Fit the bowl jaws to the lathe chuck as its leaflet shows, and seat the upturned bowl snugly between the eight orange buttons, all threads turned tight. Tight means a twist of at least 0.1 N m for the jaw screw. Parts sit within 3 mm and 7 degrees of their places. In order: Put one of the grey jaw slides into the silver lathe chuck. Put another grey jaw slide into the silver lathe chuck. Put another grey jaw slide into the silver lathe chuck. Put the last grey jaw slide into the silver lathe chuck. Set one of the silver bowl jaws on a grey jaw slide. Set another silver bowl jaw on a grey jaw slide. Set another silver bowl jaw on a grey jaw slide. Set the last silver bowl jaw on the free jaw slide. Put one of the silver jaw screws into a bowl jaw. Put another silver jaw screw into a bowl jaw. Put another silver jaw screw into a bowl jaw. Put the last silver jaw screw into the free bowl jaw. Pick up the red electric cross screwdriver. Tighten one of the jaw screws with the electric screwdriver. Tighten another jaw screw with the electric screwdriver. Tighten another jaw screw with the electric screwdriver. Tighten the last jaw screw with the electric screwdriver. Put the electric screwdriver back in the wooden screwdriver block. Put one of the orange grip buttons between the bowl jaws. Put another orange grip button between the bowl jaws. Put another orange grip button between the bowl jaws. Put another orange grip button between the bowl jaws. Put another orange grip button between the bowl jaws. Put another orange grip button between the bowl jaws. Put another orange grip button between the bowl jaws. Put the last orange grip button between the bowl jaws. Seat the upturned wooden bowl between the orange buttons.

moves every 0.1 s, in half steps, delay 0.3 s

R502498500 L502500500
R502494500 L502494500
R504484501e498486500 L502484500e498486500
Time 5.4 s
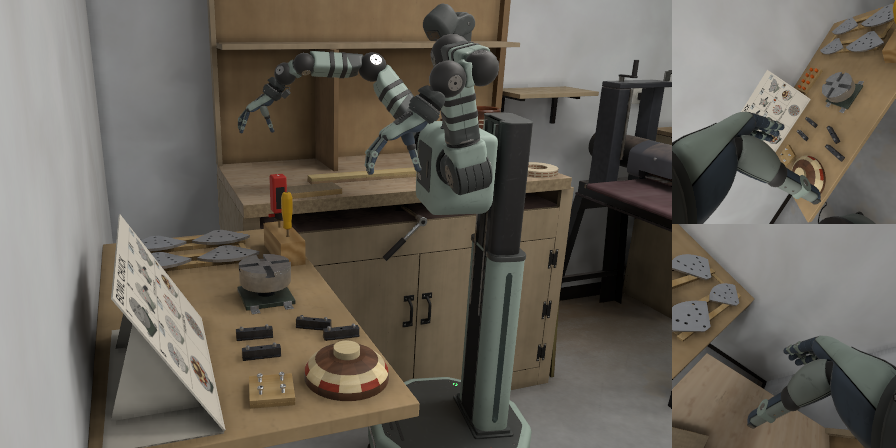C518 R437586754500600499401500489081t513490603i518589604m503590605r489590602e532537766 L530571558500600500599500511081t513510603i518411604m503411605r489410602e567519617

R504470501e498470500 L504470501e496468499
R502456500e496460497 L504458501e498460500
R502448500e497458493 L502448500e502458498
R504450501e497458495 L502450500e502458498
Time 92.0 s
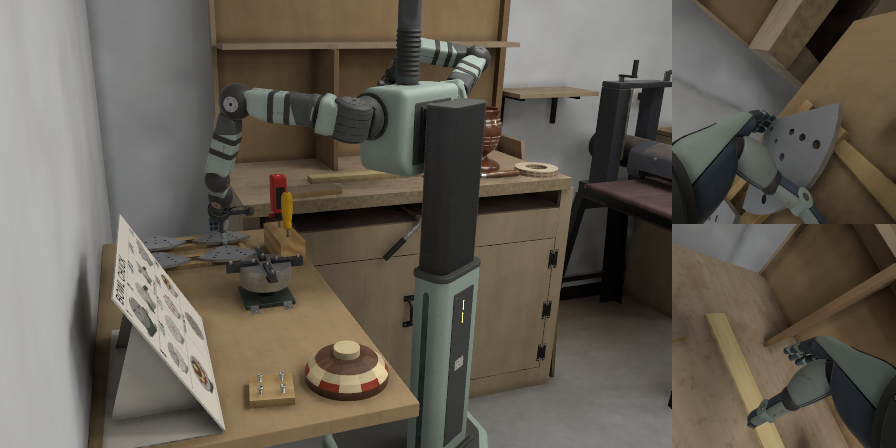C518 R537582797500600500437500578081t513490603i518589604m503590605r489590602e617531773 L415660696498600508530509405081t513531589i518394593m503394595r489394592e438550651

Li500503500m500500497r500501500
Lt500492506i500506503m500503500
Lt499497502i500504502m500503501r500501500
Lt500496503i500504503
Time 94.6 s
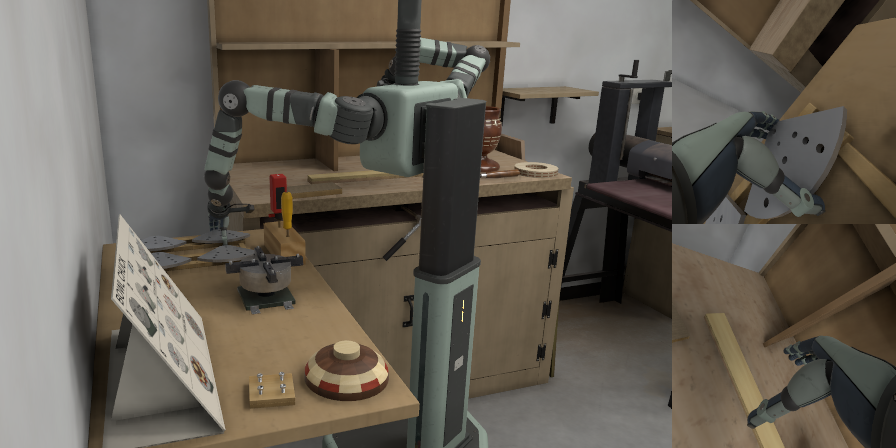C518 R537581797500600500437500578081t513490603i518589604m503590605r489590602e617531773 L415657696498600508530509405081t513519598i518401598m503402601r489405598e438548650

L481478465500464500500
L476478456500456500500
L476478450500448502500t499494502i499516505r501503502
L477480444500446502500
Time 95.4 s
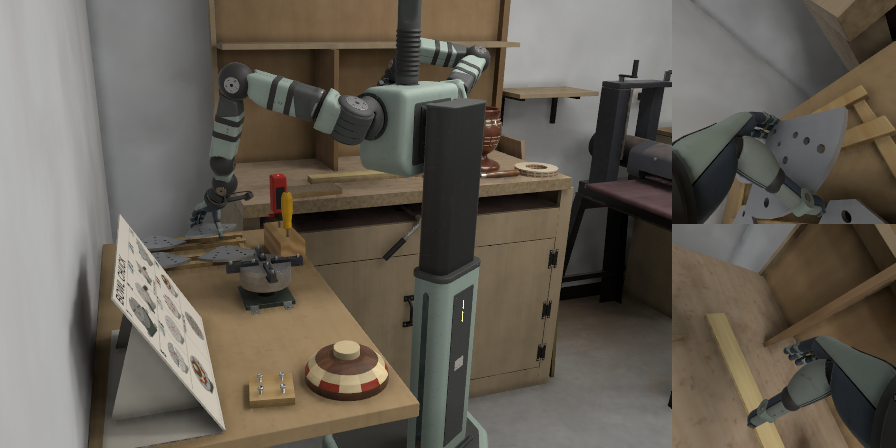C518 R537581797500600500437500578081t513490603i518589604m503590605r489590602e617531773 L407648682494600506572509432081t514519598i519402599m504402601r489406600e440536643

L499478434500444500500e507484487
L504478431500444500500
L508478430498444502500
L512480431498446502500t496494502i499517505
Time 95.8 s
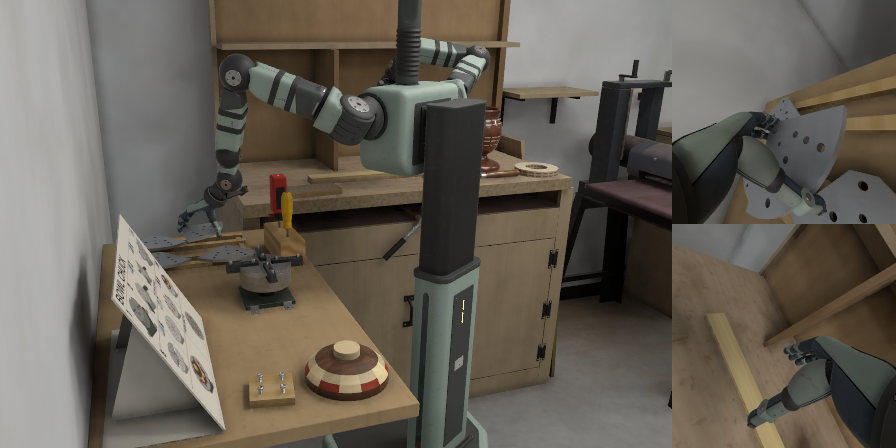C518 R537581797500600500437500578081t513490603i518589604m503590605r489590602e617531773 L404644668492600503594509467081t515519598i518402599m504402601r489407600e442531639

L518480434498446500500
L523480435500444500500
L528480434500444502500
L534480435498444500500
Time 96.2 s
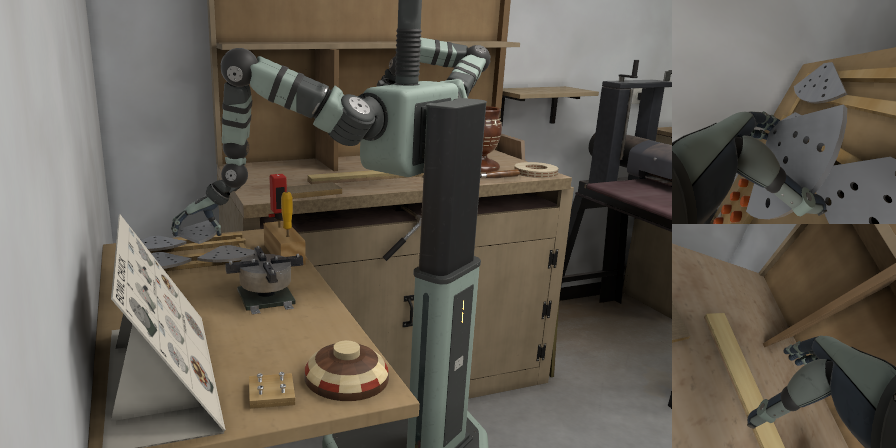C518 R537581797500600500437500578081t513490603i518589604m503590605r489590602e617531773 L406640653491600500599509510081t515519598i518402599m504402601r489407600e443528638

L537480438498444500500
L542480443498444500500
L548480447498444500500
L551482449500444500500e504494493
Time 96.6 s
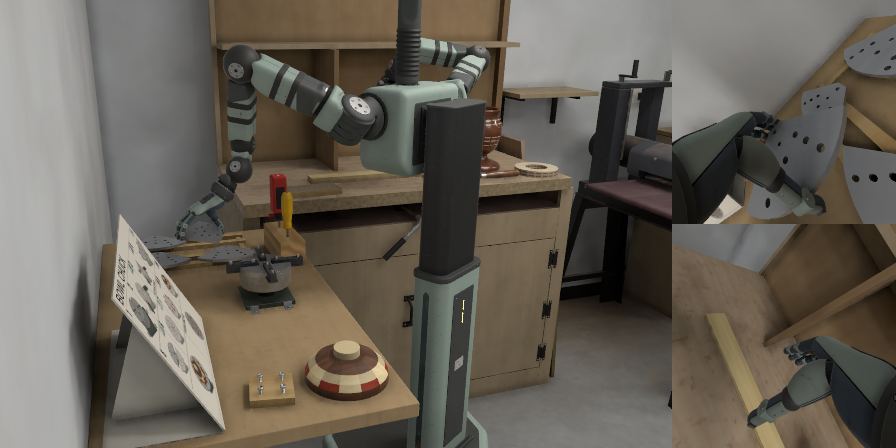C518 R537581797500600500437500578081t513490603i518589604m503590605r489590602e617531773 L412636639492600497586508550081t514519598i518402599m504402601r489407600e444526640

L552484454500446500500t496494502i499518506r502505502e503494486
L556488458500446500500e500498488
L558492465500444500500e500498488
L559494469500444500500r502507502e501500486
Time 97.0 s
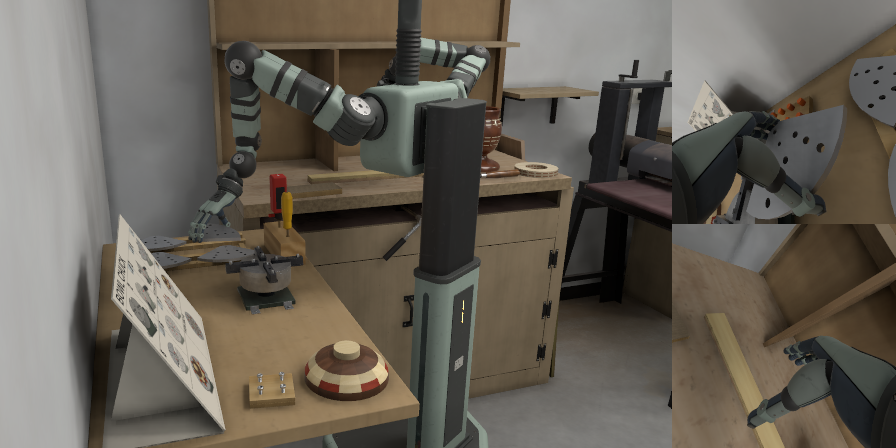C518 R537582797500600500437500578081t513490603i518589604m503590605r489590602e617531773 L422632627495600494557508582081t514519598i518402599m504402601r489407600e445524639

L561496474498446500500e498504481
L559498480498446500500
L559500483500448500500
L550502486500456500500
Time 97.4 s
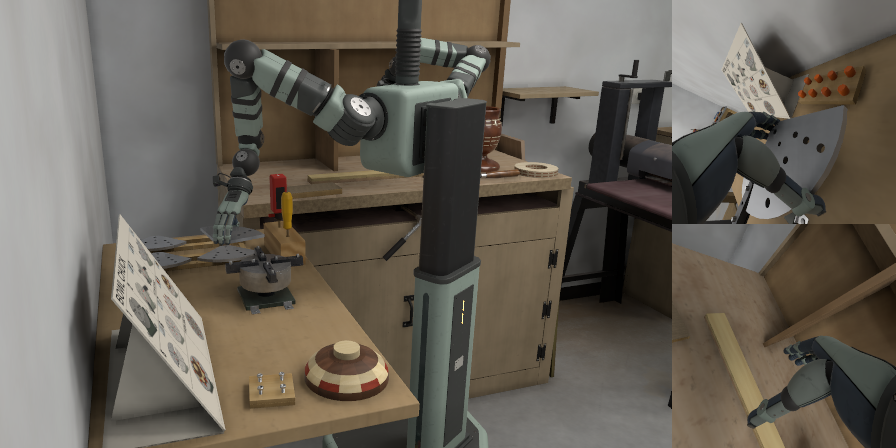C518 R537582797500600500437500578081t513490603i518589604m503590605r489590602e617531773 L434631619498600492518508598081t514519598i518402599m504402601r489407601e446523636

L540506492500466500500
L527508495500478500500
L517510497500488500500i499519506m499509502
L508508500500494500500
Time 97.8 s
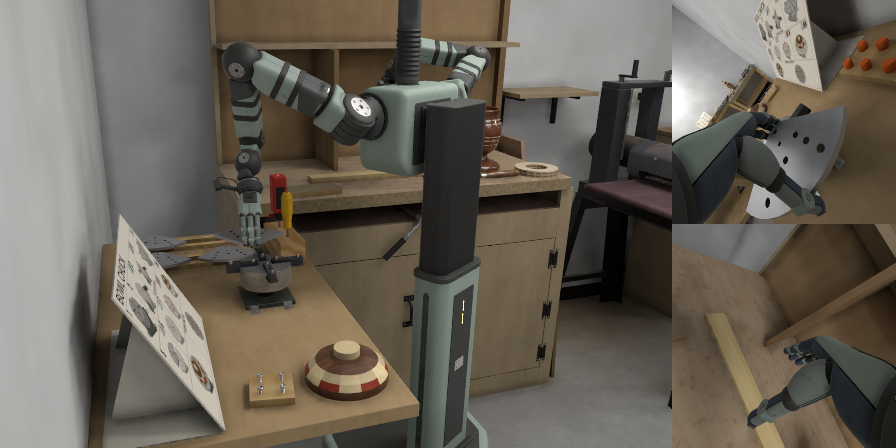C518 R537581797500600500437500578081t513490603i518589604m503590605r489590602e617531773 L447631615501600491477509597081t514519598i519402599m504402601r489407601e445525629

L502504498
hold
hold
L502498498502500500500
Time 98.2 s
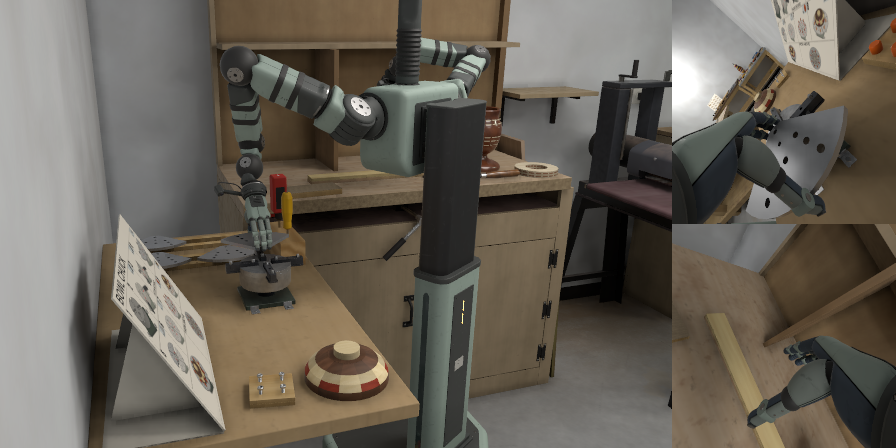C518 R537581797500600500437500578081t513490603i518589604m503590605r489590602e617531773 L451633615502600491468509594081t514519598i519402599m503402601r489407601e444527629

hold
hold
Li499520506
hold
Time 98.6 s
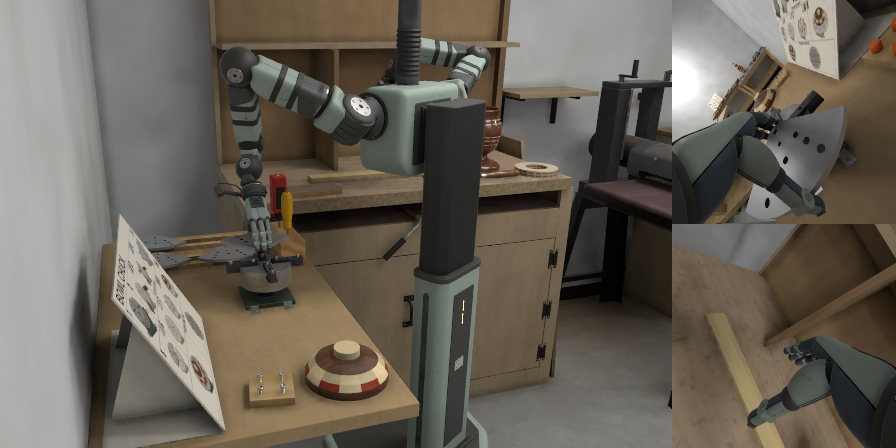C518 R537581797500600500437500578081t513490603i518589604m503590605r489590602e617531773 L450634614502600492468508594081t514519598i519402599m503402601r489407601e444527628

hold
L502500500
L502502502498500498500
L504504503
L503504505498500498500
L503506505
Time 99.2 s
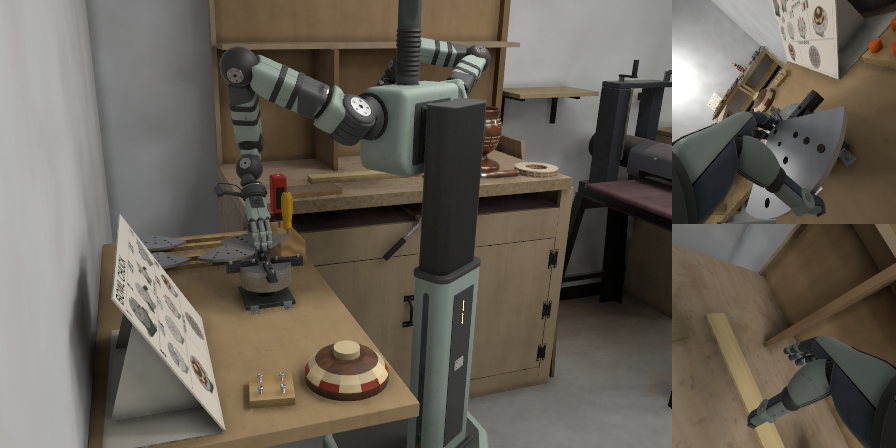C518 R537581797500600500437500578081t513490603i518589604m503590605r489590602e617531773 L451634615502600492468508594081t514519598i519402599m503402601r489407601e444527629

L504506503
L502506500
L502506500
L502504498
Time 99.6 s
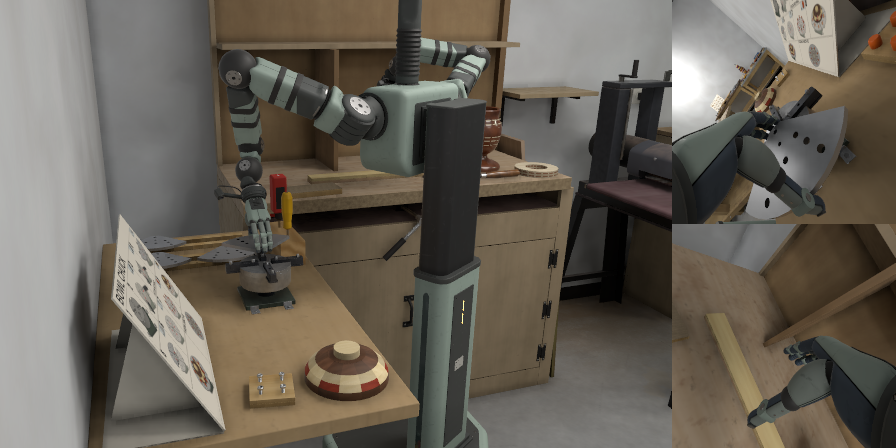C518 R537581797500600500437500578081t513490603i518589604m503590605r489590602e617531773 L451635616504599491468510594081t514519598i519402599m503402601r489407601e443529631

L502504498
L502506498
L500508498
L500510498
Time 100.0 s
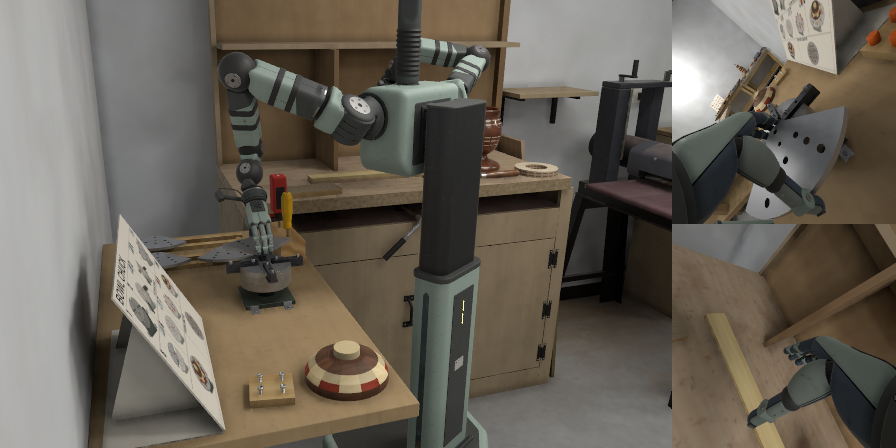C518 R537581797500600500437500578081t513490603i518589604m503590605r489590602e617531773 L451637616504599491468510594081t514520598i519402599m503402601r489407601e442530632

L500498498
hold
L501502496500500500500
hold
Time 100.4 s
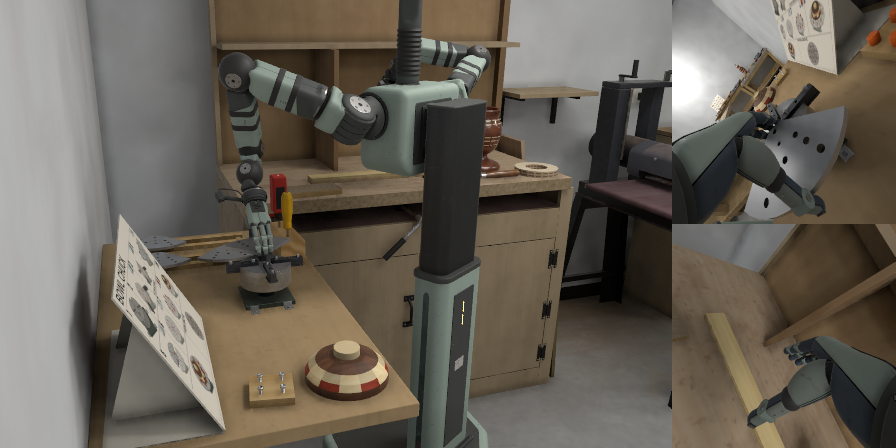C518 R538582798500600500437500578081t513490603i518589604m503590605r489590602e617531773 L451637616504599490468511594081t514520598i519402599m503402601r489407601e442531632

hold
hold
L500500498
L500496498
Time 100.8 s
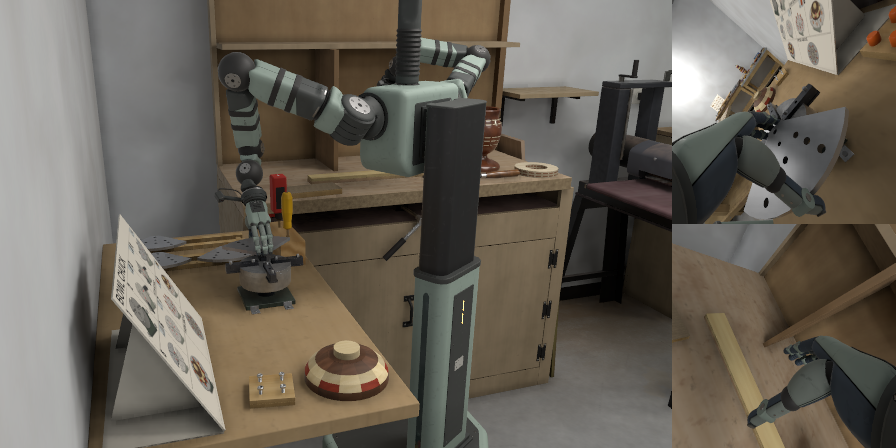C518 R537582797500600500437500578081t513490603i518589604m503590605r489590602e617531773 L451637616504599490468511594081t514520598i519402599m503402601r489407601e442530632

L500492498
L503488496t498493502i498520506m500510502r503506502
L502488498
L502492498
Lr502507502
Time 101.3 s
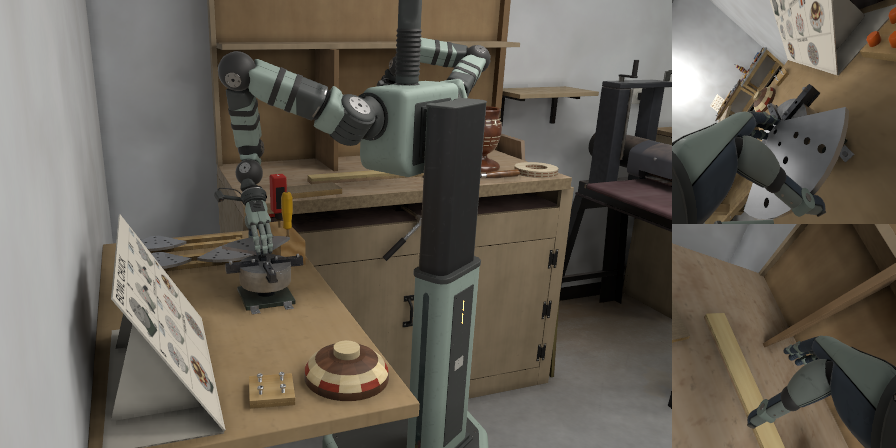C518 R537581797500600500437500578081t513490603i518589604m503590605r489590602e617531773 L451636616504599490468510594081t514519598i519402599m503402601r489407601e442530632

hold
hold
hold
hold
Lt495494502r503507502
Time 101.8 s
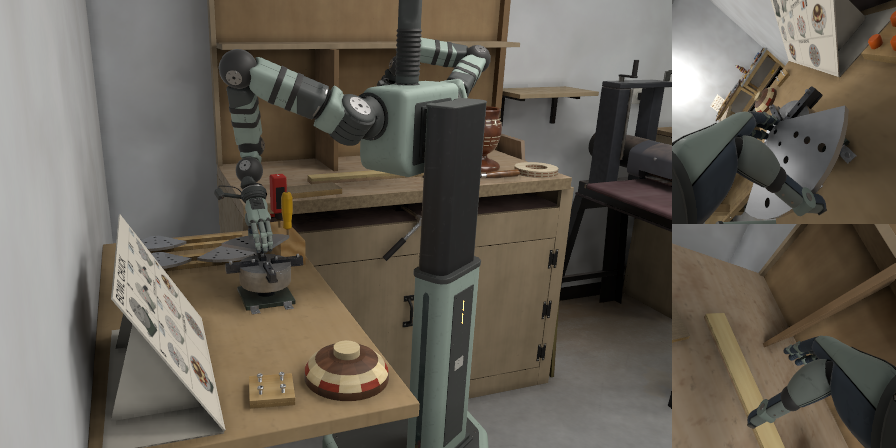C518 R537581797500600500437500578081t513490603i518589604m503590605r489590602e617531773 L451635616504599490468510594081t515519598i518402599m504403601r489407601e443529631

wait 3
L504502501500502502500
L506506501499504504500
L504506499
L502506498
L500506498
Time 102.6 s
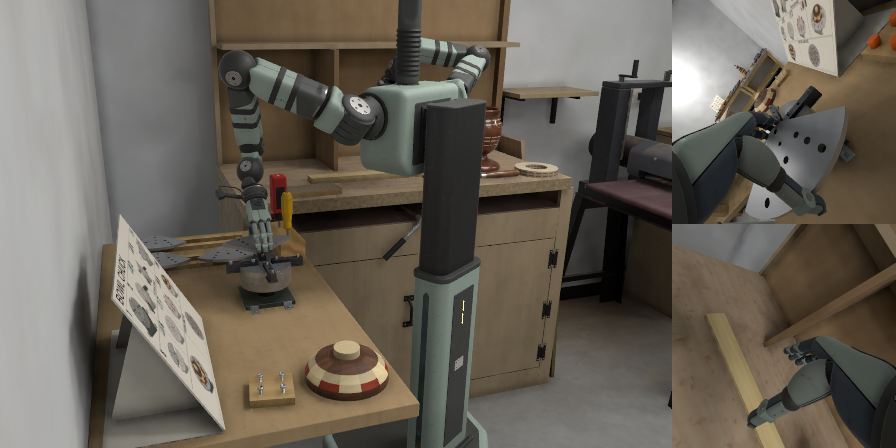C518 R537581797500600500437500578081t513490603i518589604m503590605r489590602e617531773 L451636616502599490469510595081t514519598i518402599m504403601r490407601e442530633

L500506498
L500510498
L500510498
L500498498t495493502i499519505
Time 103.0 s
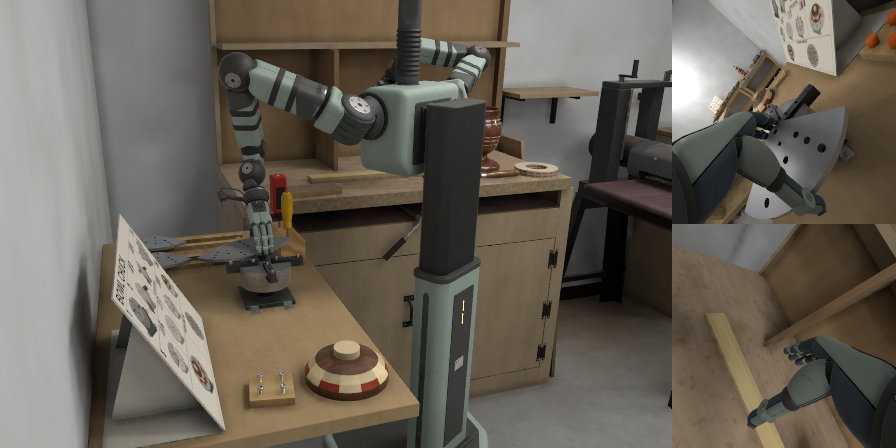C518 R537582797500600500437500578081t513490603i518589604m503590605r489590602e617531773 L452637616502599489470511595081t514520598i518402599m504403601r490407601e442531633

hold
L501500496500500500500
hold
hold
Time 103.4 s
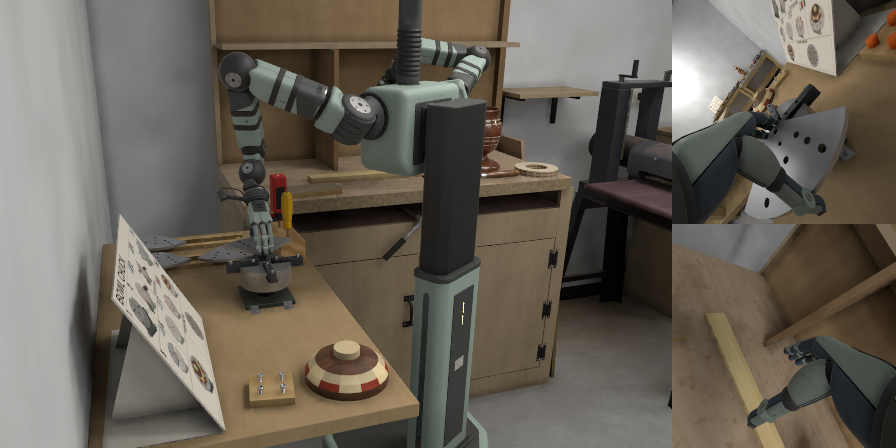C518 R537582797500600500437500578081t513490603i518589604m503590605r489590602e617531773 L451637616502599490470510595081t514519598i519402599m504403601r490407601e442530633

L500500498
L500498498
L500494498
L502490498
L502488498
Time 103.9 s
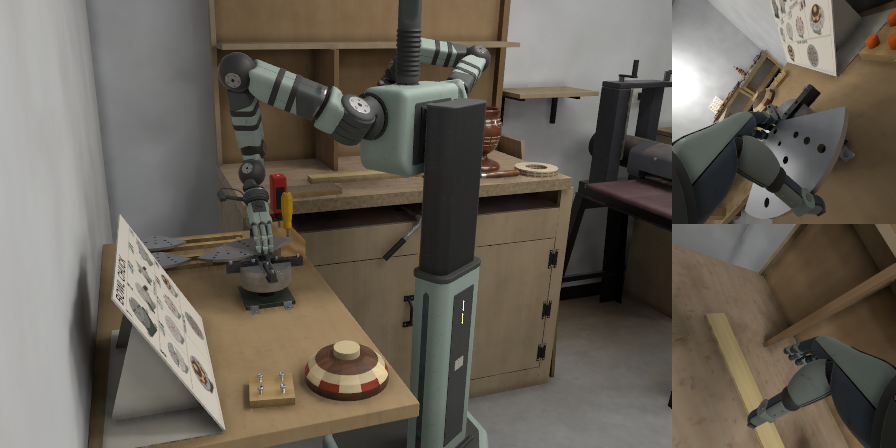C518 R537581797500600500437500578081t513490603i518589604m503590605r489590602e617531773 L451637616502599489470511595081t514519598i519402599m504402601r490407601e442531633

L502488498
hold
hold
hold
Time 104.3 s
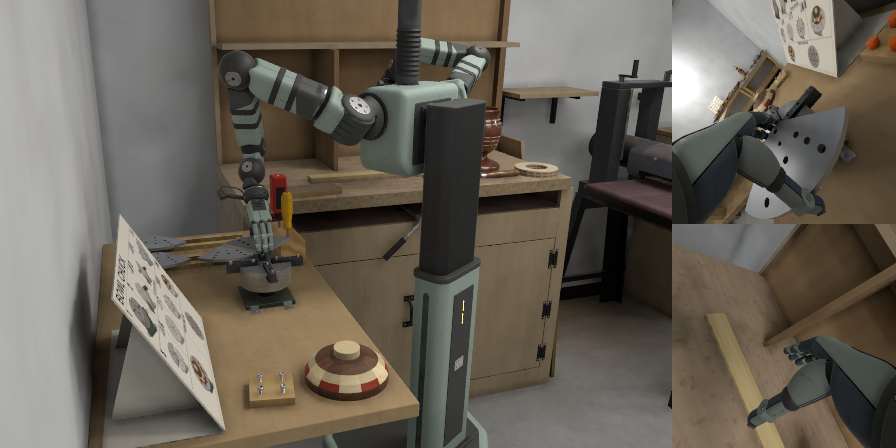C518 R537581797500600500437500578081t513490603i518589604m503590605r489590602e617531773 L451636616502599489470511595081t514519598i519402599m504402601r490407601e443529633

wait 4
L500500498
L500502500502498500500t497493502i498519506m500511502r502506502
L500506500
L500506500
L502506500
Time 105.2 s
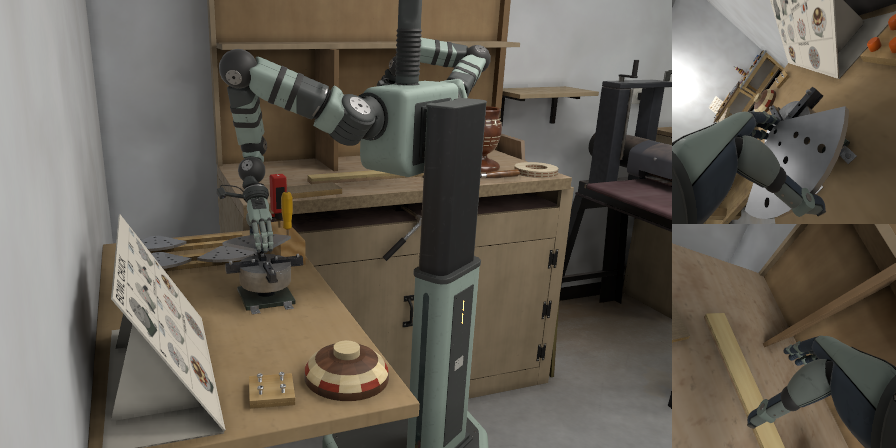C518 R537581797500600500437500578081t513490603i518589604m503590605r489590602e617531773 L451635616502599489470511595081t514519598i519402599m504402601r490407601e443529633

L502506498r503505501
L502506498
L502508498
L500510498r502507502
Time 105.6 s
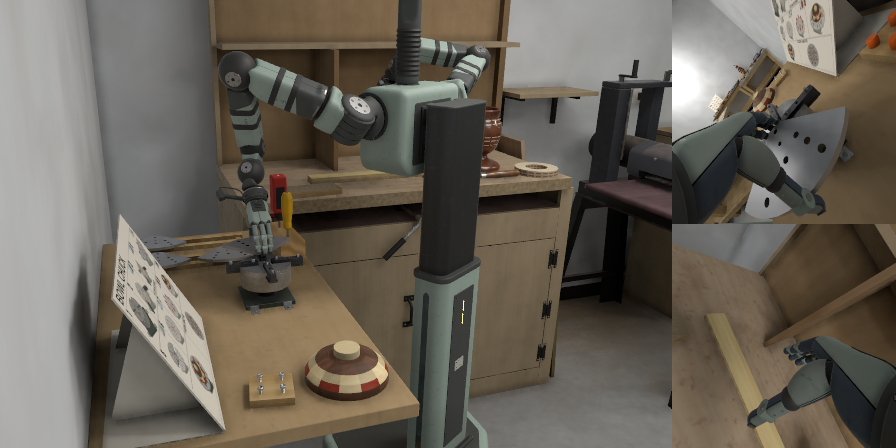C518 R537581797500600500437500578081t513490603i518589604m503590605r489590602e617531773 L451637616502599490469510594081t514519598i519402599m504403601r490407601e442530633

L500498498500500500500
hold
hold
L500500498
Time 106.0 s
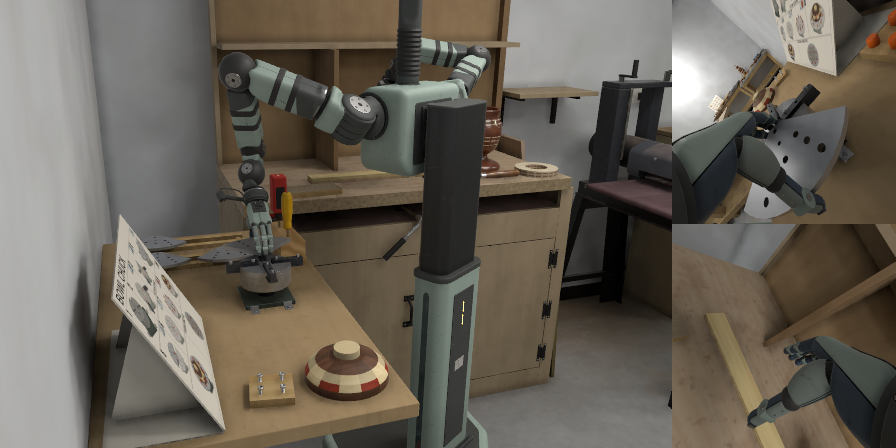C518 R538582798500600500437500578081t513490603i518589604m503590605r489590602e617531773 L451637616502599489469511594081t514519598i519402599m504402601r490407601e442531633

hold
hold
hold
L500496498
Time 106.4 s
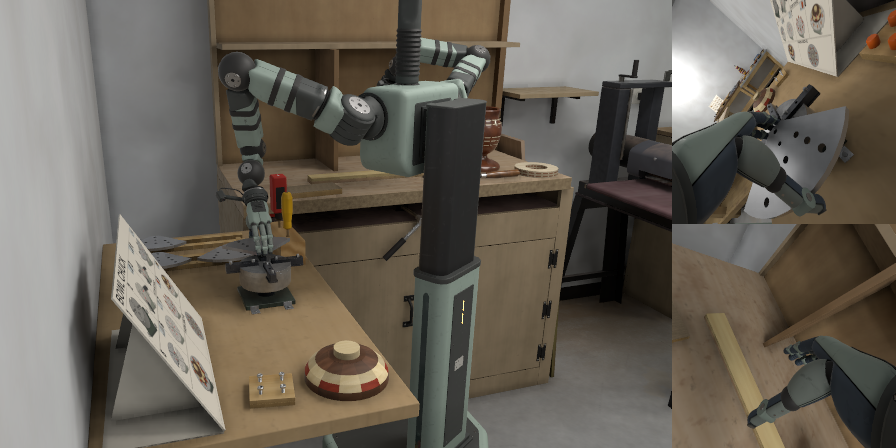C518 R537582797500600500437500578081t513490603i518589604m503590605r489590602e617531773 L451637616502599489469511594081t515519598i519402599m504402601r490407601e442530633

L500492498
L503488496
L503488496
L502492498
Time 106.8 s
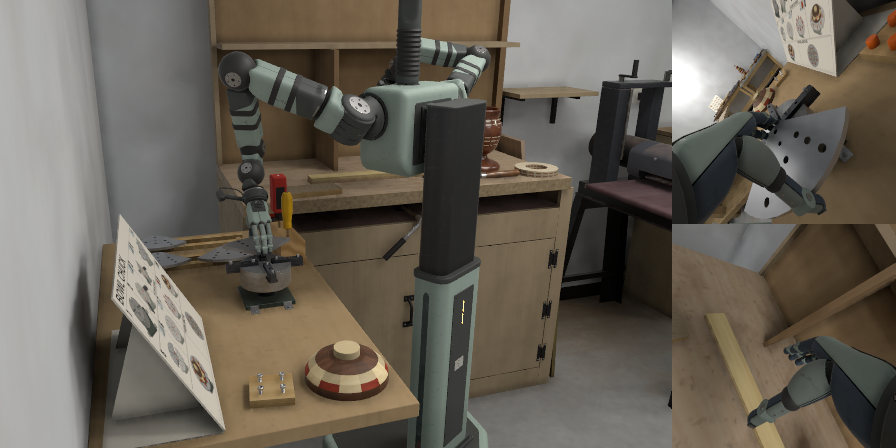C518 R537581797500600500437500578081t513490603i518589604m503590605r489590602e617531773 L451636616502599490469511594081t515519598i519402599m504402601r490407601e442530633

hold
hold
hold
hold
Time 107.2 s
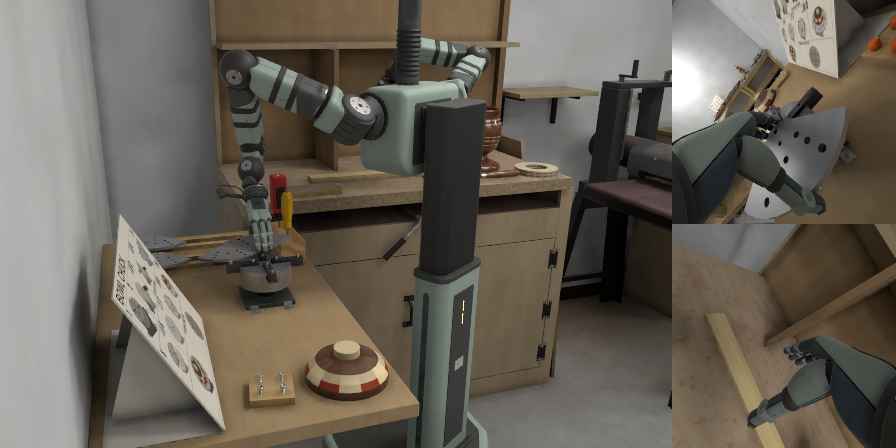C518 R537581797500600500437500578081t513490603i518589604m503590605r489590602e617531773 L451635616502599489469511594081t515519598i519402599m504402601r490407601e443529633

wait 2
L502498500
L504502503
L504506501502500502500
L502506500
L502506498
L502506498
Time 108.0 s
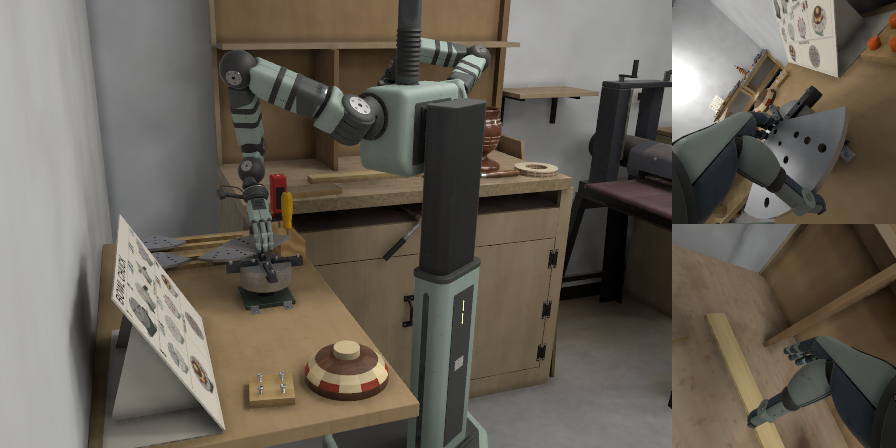C518 R537581797500600500437500578081t513490603i518589604m503590605r489590602e617531773 L451636616502599490469510594081t515519598i519402599m504402601r490407601e443529633

L502506498
L500508498
L500508498
L500498498500500500500
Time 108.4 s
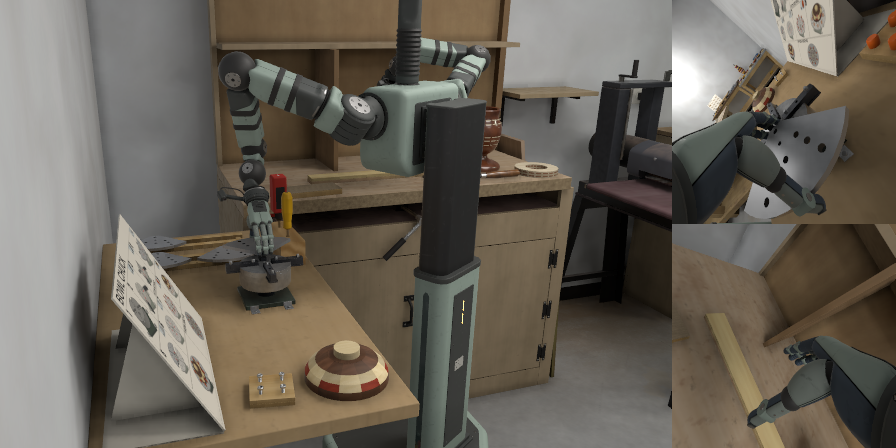C518 R537581797500600500437500578081t513490603i518589604m503590605r489590602e617531773 L452637616501599490469510594081t515519598i519402599m504402601r490407601e442530633

hold
Lt495493503i499519506m499512503r503506502
hold
hold
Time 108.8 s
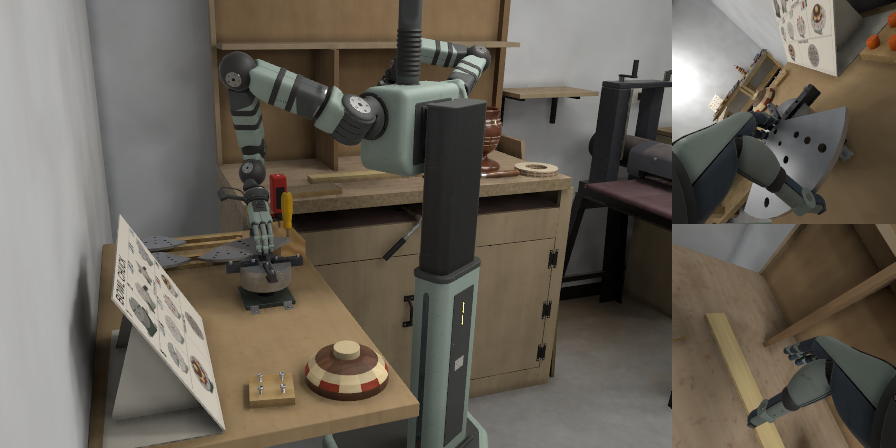C518 R537582797500600500437500578081t513490603i518589604m503590605r489590602e617531773 L451637616501599489469511594081t515519598i519402599m504402601r490407601e442530634

Lt496492502m499511502r503504501
hold
L500498498
L500494498
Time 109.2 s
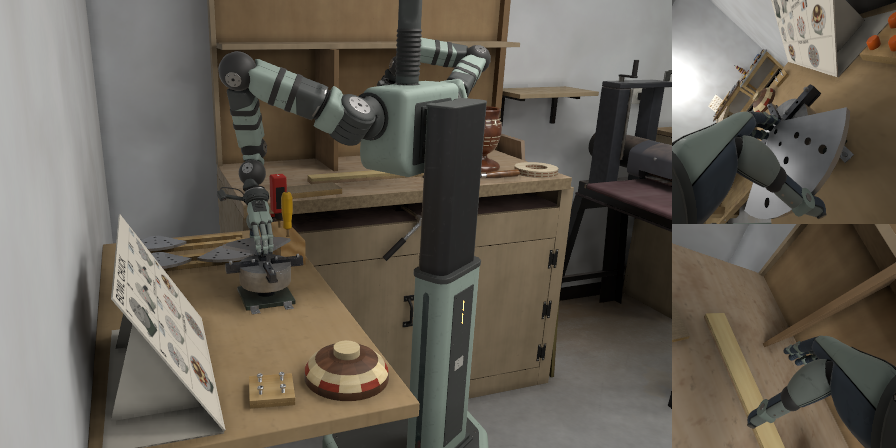C518 R537581797500600500437500578081t513490603i518589604m503590605r489590602e617531773 L451637616501599489469511594081t513520598i519402599m504403602r490407601e442530634

L502490498
L502488498
L502490498t497493502r502506501
hold
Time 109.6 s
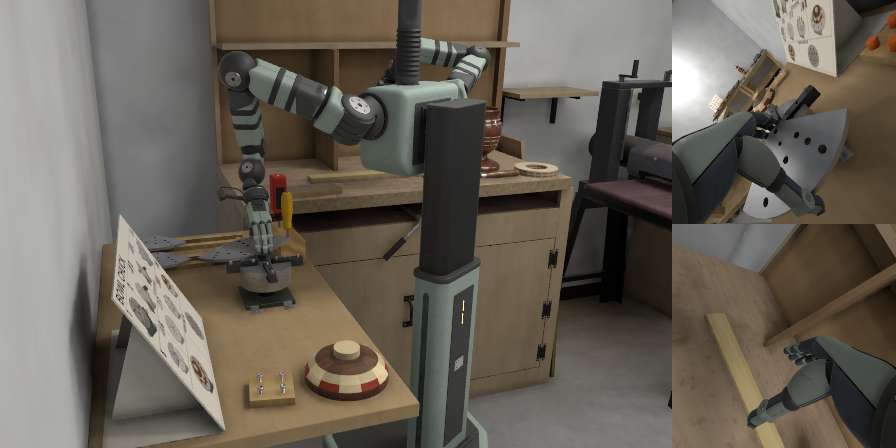C518 R537581797500600500437500578081t513490603i518589604m503590605r489590602e617531773 L451636616501599489469510594081t513519598i519402599m504402602r490407601e442529633

hold
hold
hold
hold
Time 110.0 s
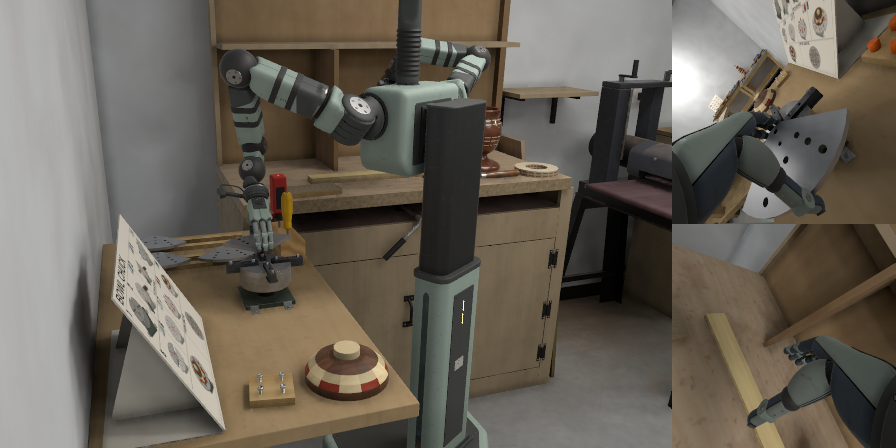C518 R537581797500600500437500578081t513490603i518589604m503590605r489590602e617531773 L451635616501599489469511594081t514519598i519402599m504402602r490407601e443528633

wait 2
L502502498499498504500
L502506498499498506500
L500506500
L500506500
L502506498
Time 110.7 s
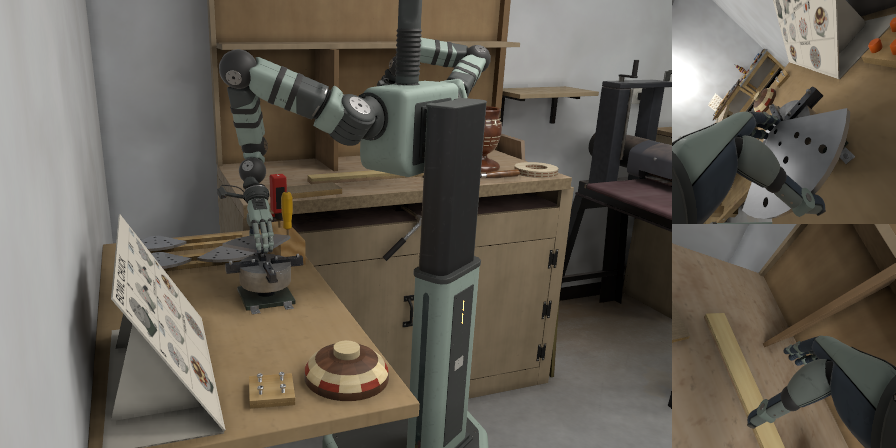C518 R537581797500600500437500578081t513490603i518589604m503590605r489590602e617531773 L451636616499599489468510594081t514519598i519402599m504402602r490407601e443529633

L502506498
L502508498
L500510498
L500498498500500500500
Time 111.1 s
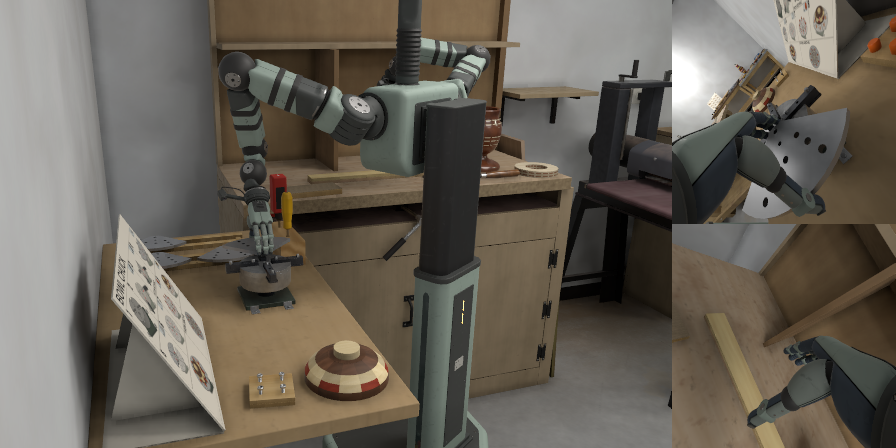C518 R537581797500600500437500578081t513490603i518589604m503590605r489590602e617531773 L451637616499599488468511594081t514519598i519402599m504402602r490407600e442530634

hold
hold
L500500498
hold
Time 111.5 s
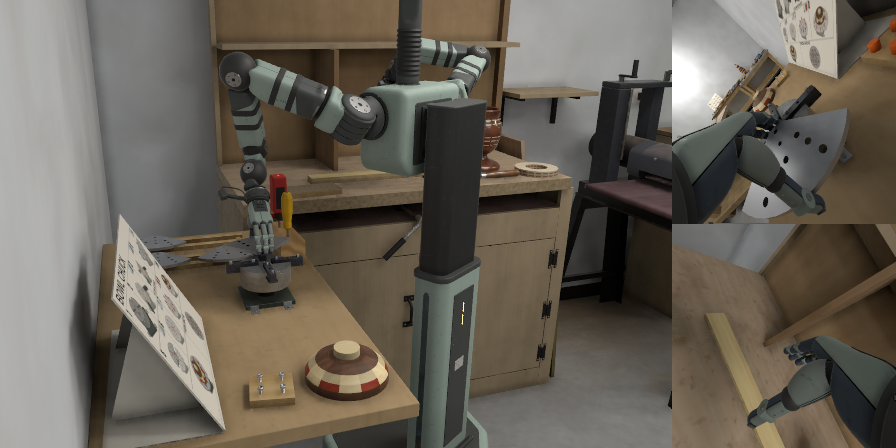C518 R537582797500600500437500578081t513490603i518589604m503590605r489590602e617531773 L451637616499599488468511594081t514519598i519402599m504402601r490407600e442530635

hold
L500496498
L500492498
L501488496
